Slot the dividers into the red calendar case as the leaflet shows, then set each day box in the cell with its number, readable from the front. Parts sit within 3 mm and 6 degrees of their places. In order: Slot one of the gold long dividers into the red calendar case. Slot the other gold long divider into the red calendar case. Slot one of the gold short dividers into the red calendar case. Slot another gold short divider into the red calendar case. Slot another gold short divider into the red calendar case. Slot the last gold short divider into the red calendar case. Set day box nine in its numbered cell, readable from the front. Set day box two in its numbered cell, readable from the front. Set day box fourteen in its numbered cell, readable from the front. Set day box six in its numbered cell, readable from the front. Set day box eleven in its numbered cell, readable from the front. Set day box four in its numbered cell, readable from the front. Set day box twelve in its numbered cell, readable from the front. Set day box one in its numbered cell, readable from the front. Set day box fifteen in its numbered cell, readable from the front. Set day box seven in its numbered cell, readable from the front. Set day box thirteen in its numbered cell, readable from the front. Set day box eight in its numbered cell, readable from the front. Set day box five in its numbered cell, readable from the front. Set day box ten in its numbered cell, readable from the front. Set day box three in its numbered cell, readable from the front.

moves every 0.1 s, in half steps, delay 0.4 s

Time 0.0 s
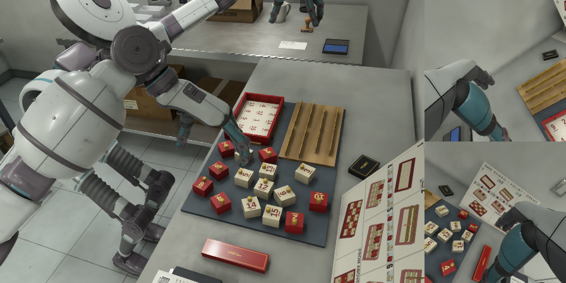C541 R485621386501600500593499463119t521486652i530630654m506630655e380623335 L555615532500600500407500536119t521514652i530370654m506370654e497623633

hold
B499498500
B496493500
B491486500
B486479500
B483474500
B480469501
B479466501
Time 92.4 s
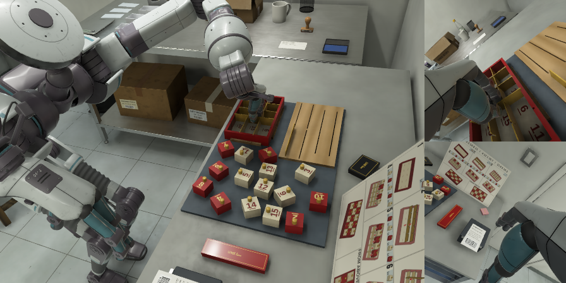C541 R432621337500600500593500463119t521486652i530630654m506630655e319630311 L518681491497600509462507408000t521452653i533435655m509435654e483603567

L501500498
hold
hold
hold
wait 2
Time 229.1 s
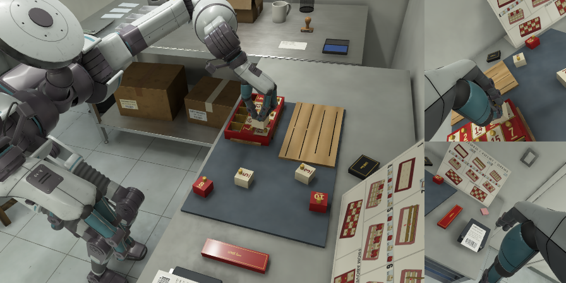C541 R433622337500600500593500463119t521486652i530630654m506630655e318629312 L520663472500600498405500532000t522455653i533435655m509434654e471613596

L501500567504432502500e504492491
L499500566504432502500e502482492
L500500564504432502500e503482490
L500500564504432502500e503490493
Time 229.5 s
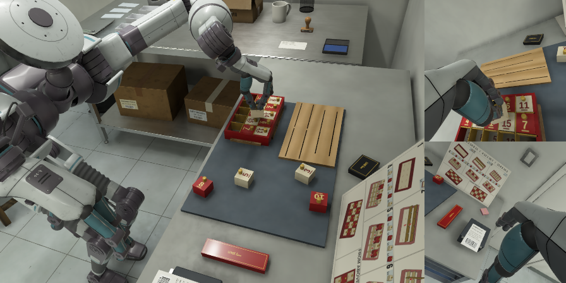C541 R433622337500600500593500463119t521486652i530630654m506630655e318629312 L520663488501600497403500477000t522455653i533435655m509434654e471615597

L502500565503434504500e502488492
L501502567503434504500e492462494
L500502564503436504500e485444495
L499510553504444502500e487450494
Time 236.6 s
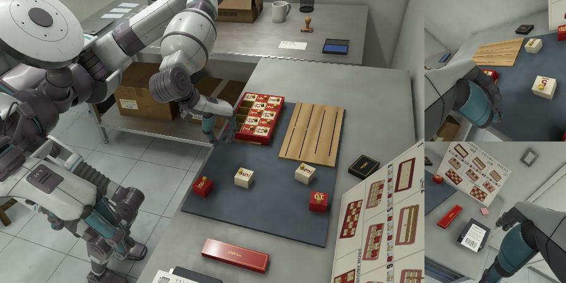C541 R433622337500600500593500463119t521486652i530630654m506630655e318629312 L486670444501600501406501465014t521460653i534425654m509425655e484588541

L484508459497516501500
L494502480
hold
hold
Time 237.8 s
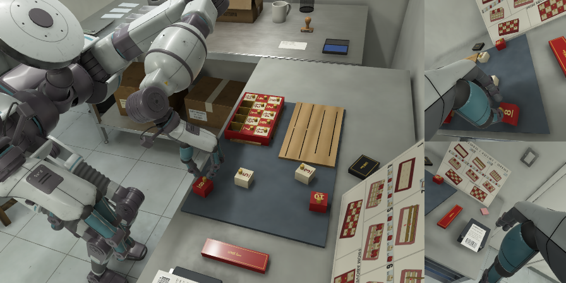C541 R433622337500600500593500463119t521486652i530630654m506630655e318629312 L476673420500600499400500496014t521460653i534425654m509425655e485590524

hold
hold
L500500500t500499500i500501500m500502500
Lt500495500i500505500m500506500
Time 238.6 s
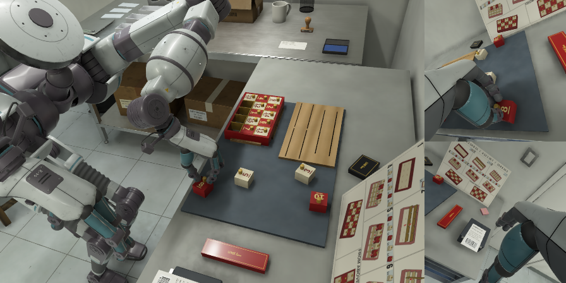C541 R433622337500600500593500463119t521486652i530630654m506630655e318629312 L476677420500600499400500496013t522459653i534426655m509426655e486592524

Lt500498499i500500499m500502498
Lt500494498i499501499m499504498
Lt500491497
Lt500494499
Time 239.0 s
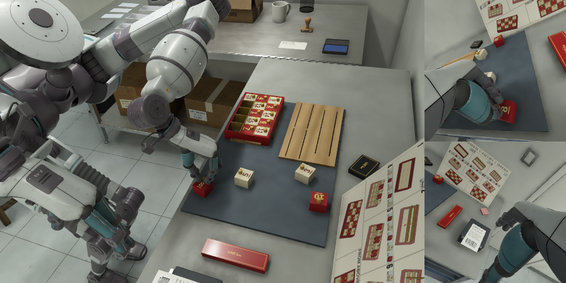C541 R433622337500600500593500463119t521486652i530630654m506630655e318629312 L476677420500600499400500496002t522455654i534432655m509432656e486592524

hold
hold
Lt500495498
hold
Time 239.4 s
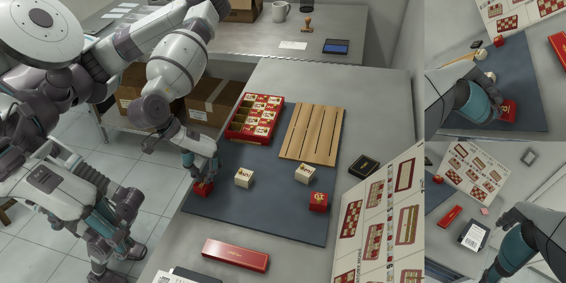C541 R433622337500600500593500463119t521486652i530630654m506630655e318629312 L476677420500600499400500496000t522453653i533432654m509433655e486592524

hold
L500494500
L500484500e496488505
L500462500e489476508
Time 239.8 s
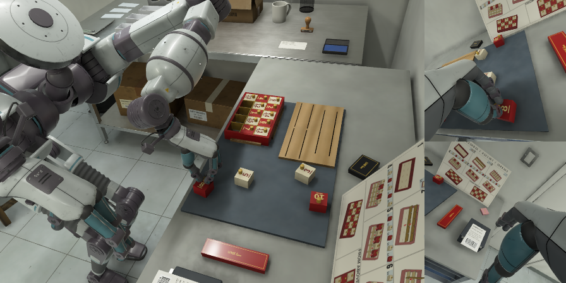C541 R433622337500600500593500463119t521486652i530630654m506630655e318629312 L476677420500600499400500496000t522453653i533432654m509433655e486592524

L500444504500502500500e487470518
L506440516500506500500e494486539
L515446534500514500500e506518565
L526468561500524500500e511538605
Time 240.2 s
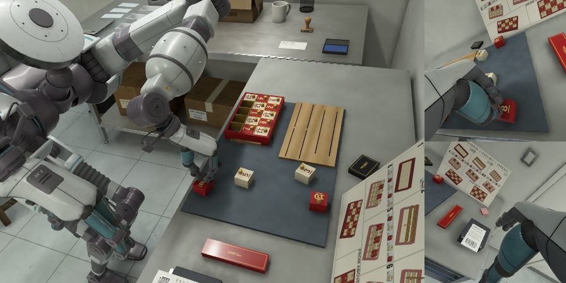C541 R433622337500600500593500463119t521486652i530630654m506630655e318629312 L476675420500600499400500496000t522453653i533432654m509433655e486591524

L539488585500534500500e501540640
L544498601500542500500t500494498i500502499m500504498e486542667
L544500608499546502500t500493498i500503499e472554678
L545500608497546501500e457560681
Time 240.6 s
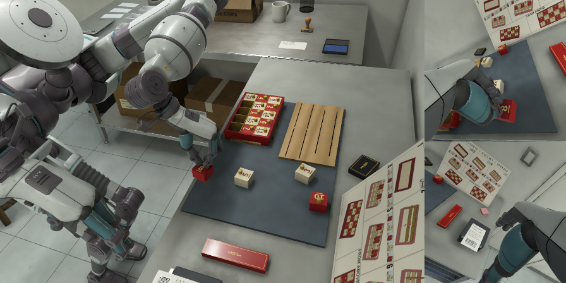C541 R432622337500600501593500463119t521486652i530630654m506630655e318629312 L478663426500600499400500506000t522453653i533432654m509433655e485591538

L549500610498546499500m500504498e443566673
L550500613500548500500t500493498e434578664
L550500613499548502500e431596649
L550500613499546502500e423584632
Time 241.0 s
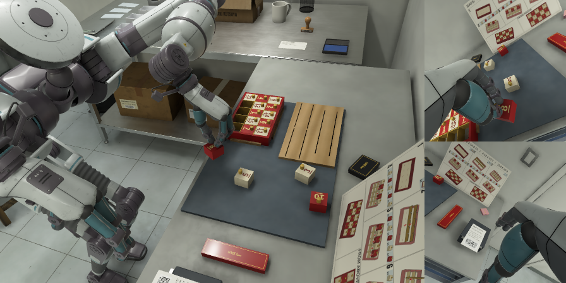C541 R433622337500600500593500463119t521486652i530630654m506630655e318629312 L486663445500600500406500533000t522453653i534433654m509433655e483598564

L550502613499546502500e419566612
L548500612499548502500e419550594
L551502611499548502500e429542573
L550502608499546502500e438536559
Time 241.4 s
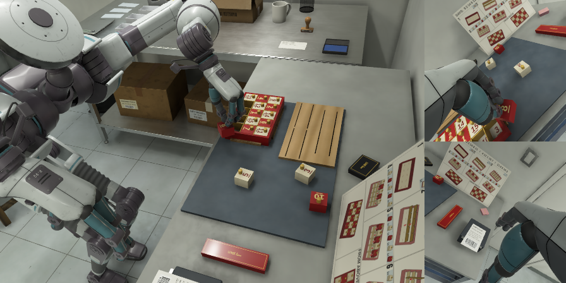C541 R433622337500600500593500463119t521486652i530630654m506630655e318629312 L498663472500600500425500566000t522453653i534433654m509433655e466619605

L549502606499546502500
L541512591501540503500
L533520569502532501500
L519522543502520501500
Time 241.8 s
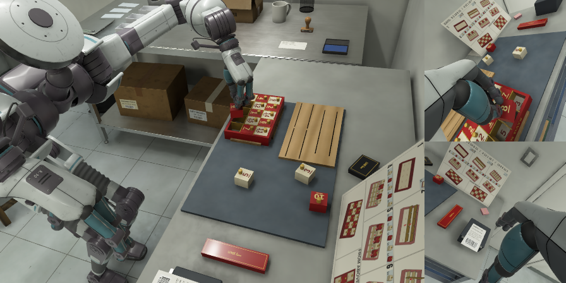C541 R432622337500600500593500463119t521486652i530630654m506630655e318629312 L507663493499600500448500586000t522453653i534433654m509433655e454626618

L510516520
L504510506t500494498
Lt500495499i499501500m500503499
hold
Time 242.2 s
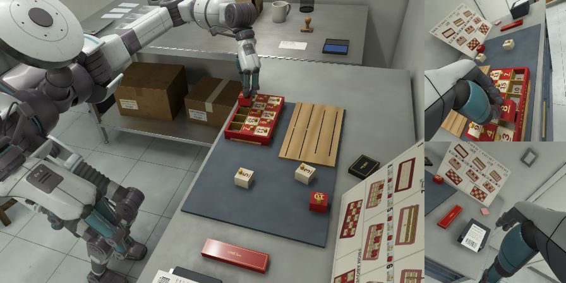C541 R433622337500600500593500463119t521486652i530630654m506630655e318629312 L515666510499600499473500596000t522453653i534433654m509433655e446632625

hold
Li500502499
L500502500499502502500
L501504498498504504500
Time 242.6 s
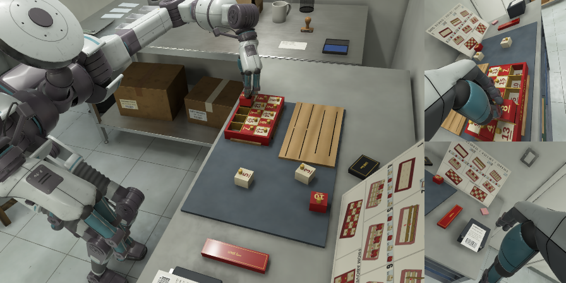C541 R433622337500600500593500463119t521486652i530630654m506630655e318629312 L516668512498600500474500597000t522453653i533432655m509433655e445632626

L503508499498502504500
L502510501
L500510500
L498510499
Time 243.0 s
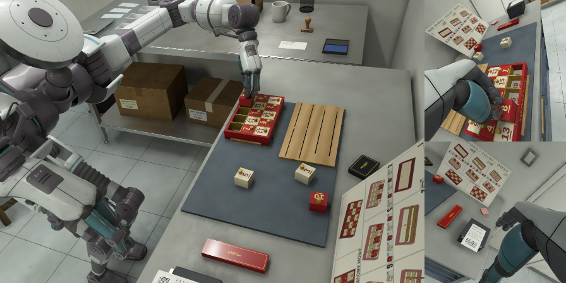C541 R433622337500600500593500463119t521486652i530630654m506630655e318629312 L516668512498600500475500597000t522453653i534433654m509433655e445632626

L500510500
L500510500
L500510500
L500510500
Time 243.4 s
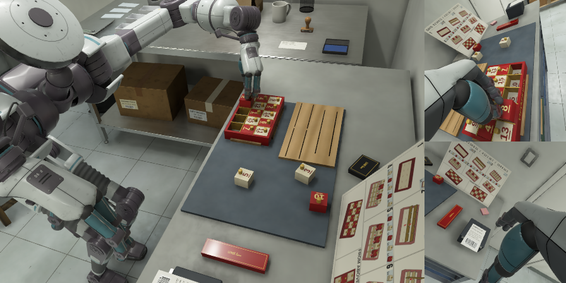C541 R433622337500600500593500463119t521486652i530630654m506630655e318629312 L516670512497600499476500597000t522453653i534433654m509433655e446633626

L500510500
L500510500
L500512500
L500512500
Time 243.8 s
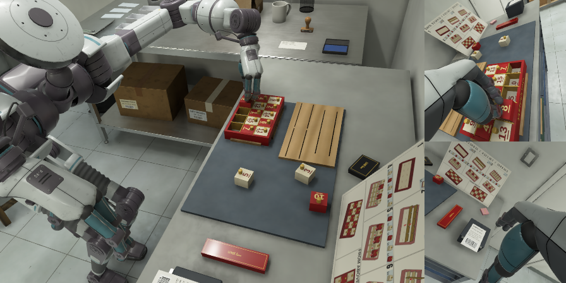C541 R433622337500600500593500463119t521486652i530630654m506630655e318629312 L516672511497600499476500597000t522453653i534432654m509433655e446633626

L500510500
L500510500
L500510500
L500510500
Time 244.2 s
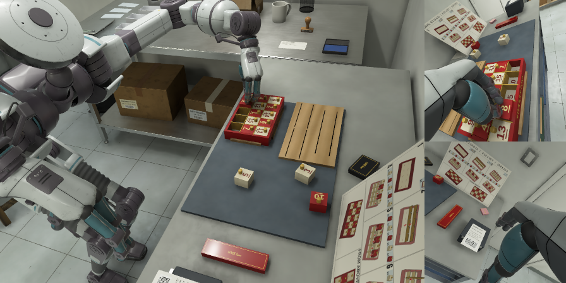C541 R433622337500600500593500463119t521486652i530630654m506630655e318629312 L516674511497600499476500597000t522453653i534433654m509433655e445634626

L500506500
hold
hold
Lt499496498i499501499m499503498
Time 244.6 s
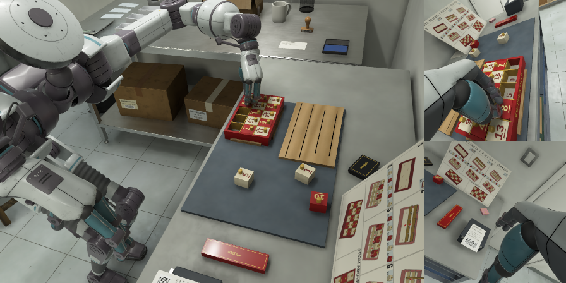C541 R433622337500600500593500463119t521486652i530630654m506630655e318629312 L516676511497600499476500597000t522453653i534433654m509433655e445634626

Lt499500499i500498500m500499499
Lt499504500i500494501m500494500
Lt499506500i500493500m500492500
Li500494500m500493500
Li500497500
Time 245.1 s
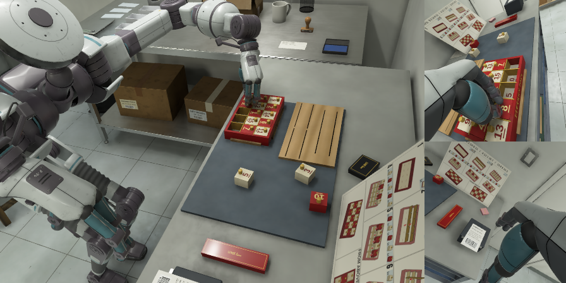C541 R433622337500600500593500463119t521486652i530630654m506630655e318629312 L516677511497600499476500597000t522453653i534432654m509433655e445635626

Lm500499500
hold
L500496500
L500488500
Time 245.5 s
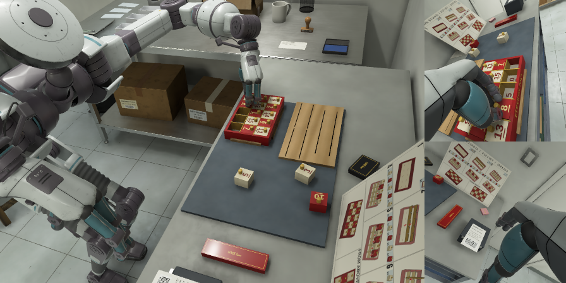C541 R433622337500600500593500463119t521486652i530630654m506630655e318629312 L516677511497600499476500597013t521459653i534425654m509425654e445635626

L500478496498502499500
Re502500501 L497466483498504499500e511484492
L494466462500506500500
L490478433502512501500
L486494409503518499500
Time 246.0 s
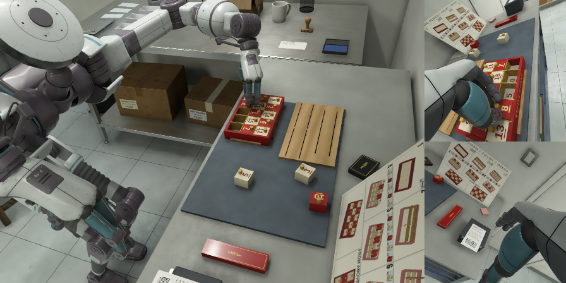C541 R433622337500600500593500463119t521486652i530630654m506630655e318629312 L516675511497600499476500597014t521459653i534424655m509424654e445634626

L484500390501520498500e568478437
L481500382501522498500e572474428
L480500380501522498500e575476418
L479500377498524499500e573482413
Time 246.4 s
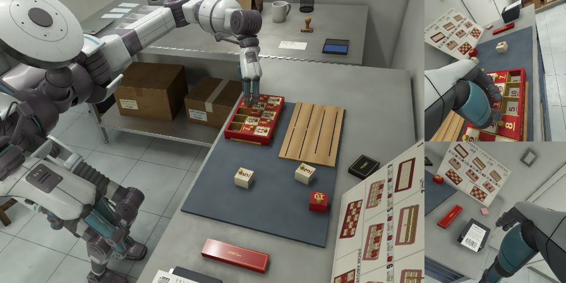C541 R433622337500600500593500463119t521486652i530630654m506630655e318629312 L514670499497600500484500599014t521459653i534424655m509424654e454630619

L479500377498524499500e568482409
L480500380499522497500
L480500380499522497500
L480500380499522497500e557488396
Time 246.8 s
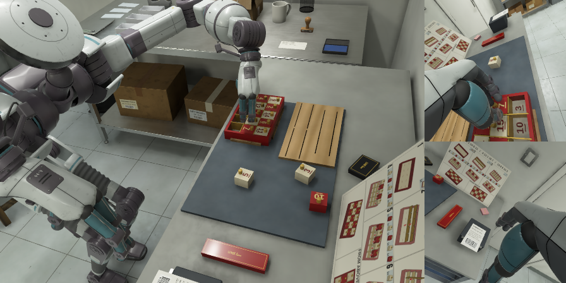C541 R433622337500600500593500463119t521486652i530630654m506630655e318629312 L510670477498600501498499600014t521459653i534424655m509424654e466626607

L481502382499522497500e550488391
L481506391499522497500e542496398
L484514408500518500500e534506412
L490514433500514500500e522506435
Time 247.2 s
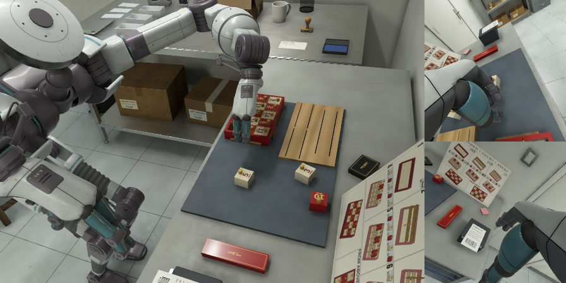C541 R433622337500600500593500463119t521486652i530630654m506630655e318629312 L506670451499600501515499599014t521459653i534424655m509424654e480623586

L494508462e511500463
L497502483e503500488
hold
hold
